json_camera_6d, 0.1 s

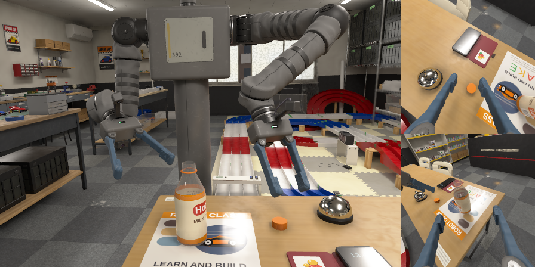R -130 74 664, 58 61 -55, -76 16 -63, 124. L 200 120 628, 23 90 -37, -94 10 -33, 56. Camera 1049, -3 -98 -21
{"right": {"position": [-0.130, 0.074, 0.664], "rotation": [0.290, -0.780, -0.555, -0.763, 0.161, -0.626], "gripper": 0.124}, "left": {"position": [0.200, 0.120, 0.628], "rotation": [0.259, -0.425, -0.867, -0.939, 0.098, -0.329], "gripper": 0.056}}

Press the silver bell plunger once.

{"right": {"position": [-0.130, 0.074, 0.664], "rotation": [0.291, -0.779, -0.556, -0.764, 0.161, -0.625], "gripper": 0.124}, "left": {"position": [0.234, 0.092, 0.632], "rotation": [0.095, -0.419, -0.903, -0.990, 0.056, -0.130], "gripper": 0.056}}
